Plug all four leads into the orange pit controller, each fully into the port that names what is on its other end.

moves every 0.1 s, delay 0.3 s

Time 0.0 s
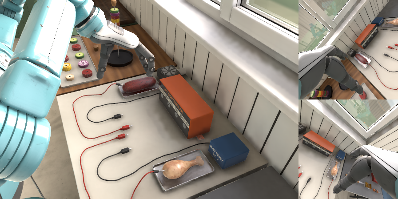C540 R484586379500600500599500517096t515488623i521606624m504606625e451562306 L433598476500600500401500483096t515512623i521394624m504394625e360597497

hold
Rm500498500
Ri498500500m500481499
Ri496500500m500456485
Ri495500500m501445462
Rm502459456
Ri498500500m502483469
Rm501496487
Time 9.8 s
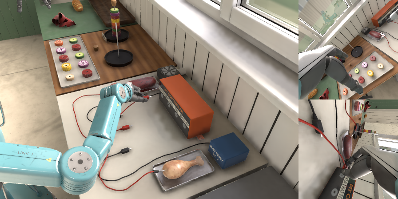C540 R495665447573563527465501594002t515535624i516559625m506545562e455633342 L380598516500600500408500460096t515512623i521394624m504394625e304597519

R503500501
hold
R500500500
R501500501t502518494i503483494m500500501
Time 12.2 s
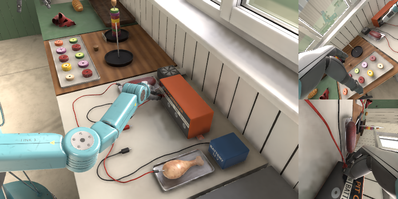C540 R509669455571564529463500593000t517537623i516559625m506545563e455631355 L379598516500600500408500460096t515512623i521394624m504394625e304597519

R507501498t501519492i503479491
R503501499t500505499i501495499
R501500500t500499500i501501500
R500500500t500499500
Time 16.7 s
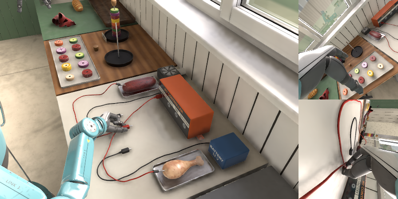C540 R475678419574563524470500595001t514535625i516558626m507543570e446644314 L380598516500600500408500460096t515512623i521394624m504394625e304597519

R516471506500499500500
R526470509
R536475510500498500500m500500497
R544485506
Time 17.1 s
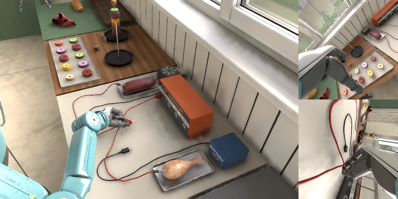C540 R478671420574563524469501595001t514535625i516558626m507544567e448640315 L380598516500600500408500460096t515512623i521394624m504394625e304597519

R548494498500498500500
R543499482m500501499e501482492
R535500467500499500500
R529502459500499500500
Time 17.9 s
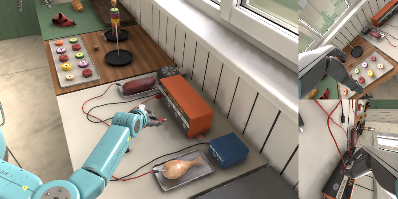C540 R509662409573563527465500594002t514535625i516558626m507545563e452625313 L380598516500600500408500460096t515512623i521394624m504394625e304597519

R516507506
R509502504
hold
hold
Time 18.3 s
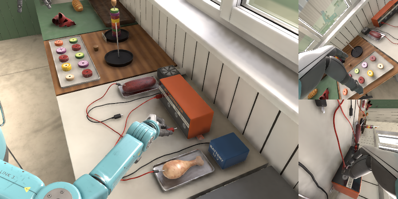C540 R517669406572563527465500594002t514535625i516558626m507545563e451627313 L380598516500600500408500460096t515512623i521394624m504394625e304597519

hold
R505500502500499500500t503524491i504476490
R510500504t505534485i507467483
R511500505501499500500t505534484i506467482
R509499505i505466482
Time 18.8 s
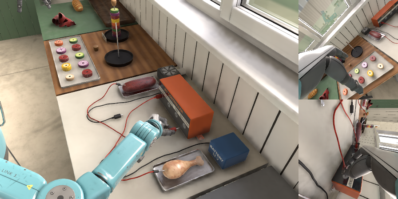C540 R519669407573563527465501594002t514535625i516558626m507545563e452628315 L380598516500600500408500460096t515512623i521394624m504394625e304597519

R507500503t506534484
R506500503
R506500502
R506500502
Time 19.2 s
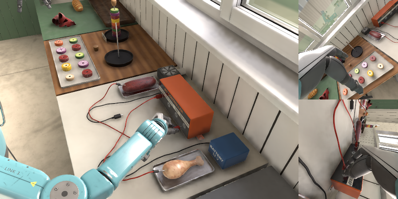C540 R523669409572563528464500593000t513536625i516557626m507545563e453630319 L380598516500600500408500460096t515512623i521394624m504394625e304597519

R506500502
R507500501
R508500500
R510500499500500499500
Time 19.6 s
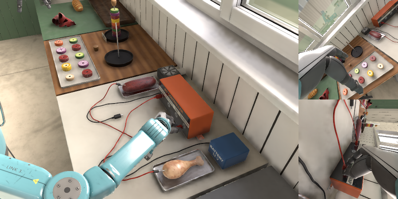C540 R525669410572563528464500593000t513536625i516557626m507545563e454630322 L380598516500600500408500460096t515512623i521394624m504394625e304597519

R510501499
R511501498
R511501498
R512501498
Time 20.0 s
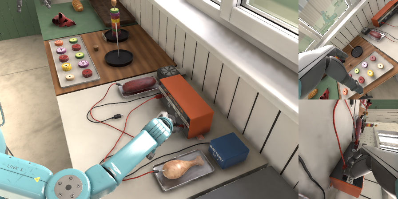C540 R527669410572564529463500593000t514536625i516558626m507545563e454631324 L379598516500600500408500460096t515512623i521394624m504394625e304597519

R512501498
R512501497
R512501497
hold
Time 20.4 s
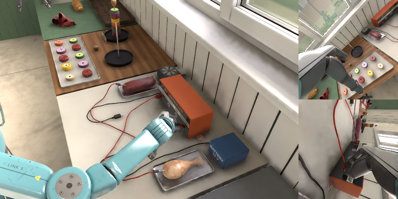C540 R527669410571564529462500593000t515537624i516558627m507545563e454631325 L379598516500600500408500460096t515512623i521394624m504394625e304597519

hold
R508501498t502517494i503481493
R504500499t499500500i500499500e501496498
R502501500t500499500i499501500e501495498
R500501500t499498500i498501500
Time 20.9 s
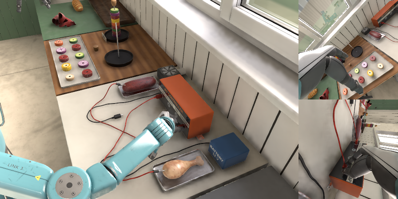C540 R528669410571564530462500592000t515537624i517559627m507545563e454631325 L379598516500600500408500460096t515512623i521394624m504394625e304597519

R499500500t500498500i499501499
R498499500t500498500i500501499
R495495498t500493500i499506499m500500503
R491490496500501500500t500488500i499511499m500500505
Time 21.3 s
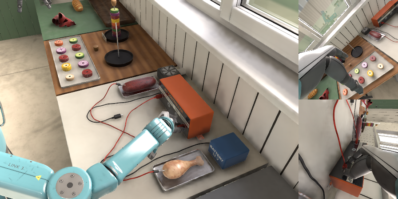C540 R528669410572563529463500593004t515535625i516562627m507545563e454630324 L380598516500600500408500460096t515512623i521394624m504394625e304597519

R483486493t500484500i499514499m500497506
R475483490500502500500m499499507
R466484487500502500500m499500506
R458488485500502500500
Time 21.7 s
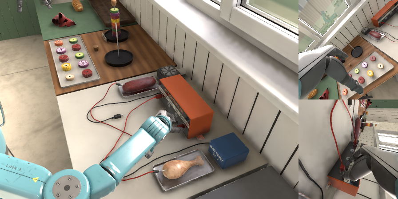C540 R525666409573563528464500593016t515526625i516570626m507544567e454628321 L380598516500600500408500460096t515512623i521394624m504394625e304597519

R453496483
R451502482500502500500
R451506482
R452507483500502501500m500500501
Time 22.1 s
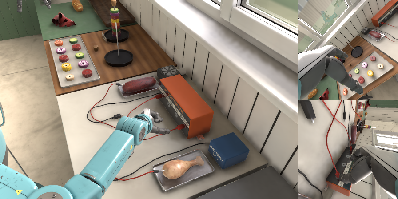C540 R509660403574562526467501594029t515517625i515578625m506543573e450623308 L380598516500600500408500460096t515512623i521394624m504394625e304597519

R455509484500502501500
R459512485500502500500
R467513488
R476512491500501500500
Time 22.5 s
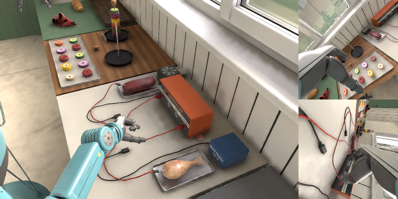C540 R488662396575562523470500595029t515516625i515578625m506544574e442624295 L380598516500600500408500460096t515512623i521394624m504394625e304597519

R487507495
hold
hold
hold
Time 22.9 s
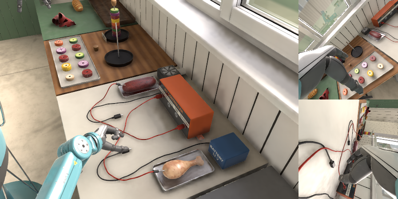C540 R476667391575562522472501596029t515516625i515578625m506544574e435626288 L380598516500600500408500460096t515512623i521394624m504394625e304597519

hold
R500501500
hold
R501501500
hold
R500500500
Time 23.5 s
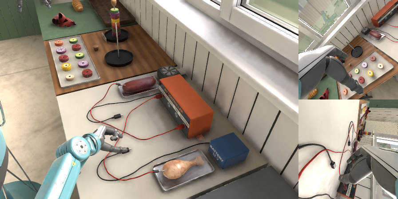C540 R475667391575562522472501596029t515516625i515578625m506544574e435626288 L380598516500600500408500460096t515512623i521394624m504394625e304597519

hold
R500501500t500503500i500497500
R500507500500499500500t500505500i500495500
R501514500500498501500t500505500
R501518500t500505500i500495500
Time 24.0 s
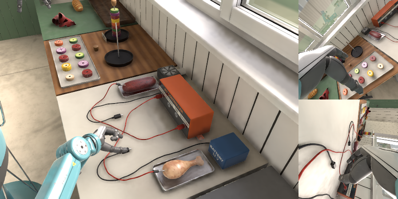C540 R475668391575562522472501596029t515516625i515578625m506544574e435626288 L380598516500600500408500460096t515512623i521394624m504394625e304597519

R500519500500499501500t500505500i500495500
R500515500t500504500i500495500
R500511500t500505500i500495500
R500507500t500505500i500495500
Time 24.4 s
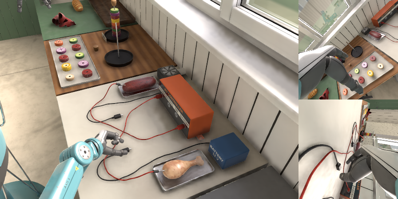C540 R476674391574563523470500595021t515522625i515572625m506543574e435628288 L380598516500600500408500460096t515512623i521394624m504394625e304597519

R500504500t500505500i500495500
Rt500505500i500495500
Rt500505500i500495500
Rt500505500i500495500
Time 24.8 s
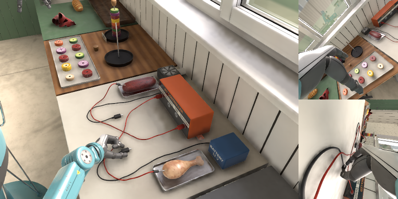C540 R476678391574563524469500595012t515528625i516566626m506544574e434630289 L380598516500600500408500460096t515512623i521394624m504394625e304597519

Rt500505500i500494500
Rt500505500i500494500
Rt500504499i500496499
Rt501509497i502492497m500500497
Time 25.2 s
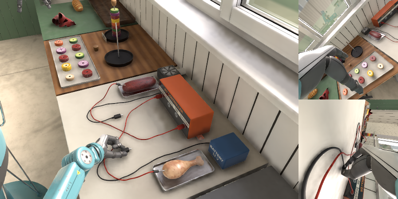C540 R476678391574563524469500595004t515533625i516561626m506544574e434630289 L380598516500600500408500460096t515512623i521394624m504394625e304597519

Rt501514495i502487495
Ri502487495m500500497
Rt501515495i502486495m500500497
R501499500m500500497
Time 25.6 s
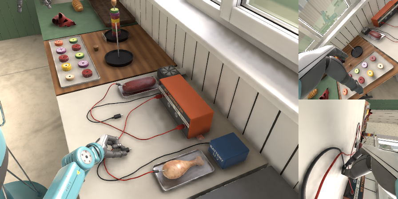C540 R476678391574563524469500595002t515535625i516559626m506544573e434630289 L380598516500600500408500460096t515512623i521394624m504394625e304597519

R503492501m500500497
R506484503500499500500e505489501
R510476505m500500497e507486502
R516471507500499500500e509486506
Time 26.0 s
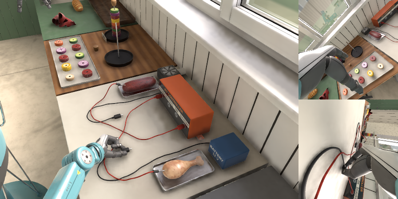C540 R476678391574563524469500595001t515535625i516559626m506544569e434630289 L380598516500600500408500460096t515512623i521394624m504394625e304597519

R525472513e514488512
R534475518500499500500m500500497
R541485522500499500500
R543493526501499500500
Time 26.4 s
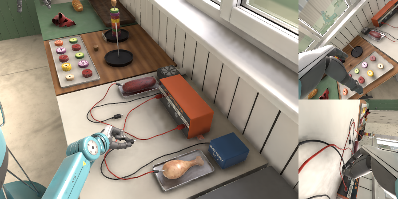C540 R481667393574563525468500595001t515535625i516559626m506544567e437625290 L380598516500600500408500460096t515512623i521394624m504394625e304597519

R538499532501499500500m500501498
R530500538500499499500
R514500544500499499500
R499500548500499500500
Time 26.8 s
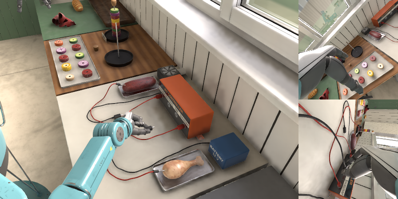C540 R499662404573563526467500594001t515535625i516559626m506544564e446623301 L380598516500600500408500460096t515512623i521394624m504394625e304597519

R490503548
R488506545e508507538
R498513534
R510518521
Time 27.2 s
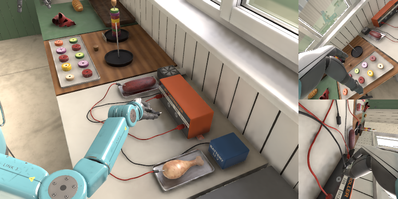C540 R503662423573563527465500594002t515535625i516559626m506545563e454624318 L380598516500600500408500460096t515512623i521394624m504394625e304597519

R515515511
R514508507
R509502504
hold
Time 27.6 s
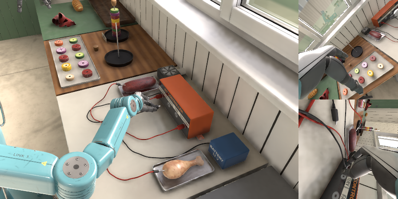C540 R504668435573563527465500594002t515535625i516559626m506545563e456628332 L380598516500600500408500460096t515512623i521394624m504394625e304597519

hold
hold
R505500502t503522492i504478491m500499501
R509500504t504531486i506469485
R510500505t504532485i506469484
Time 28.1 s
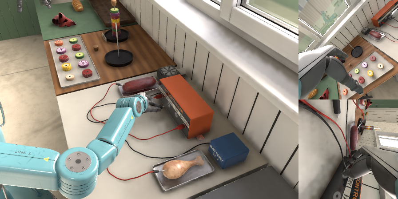C540 R507669437573563527465500594002t515535625i516559626m506545563e457628336 L380598516500600500408500460096t515512623i521394624m504394625e304597519

R509500504i506469484m500500499
R507500503
R505500502m500501499
R504500502
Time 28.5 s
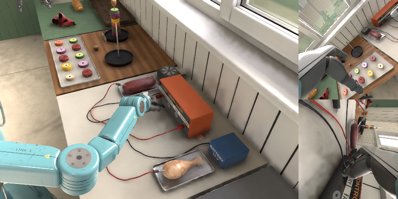C540 R510669438573563527465500594000t515536624i516558626m506544564e457627338 L380598516500600500408500460096t515512623i521394624m504394625e304597519

R504500502
R506500501
R507500500
R508500499500500500500
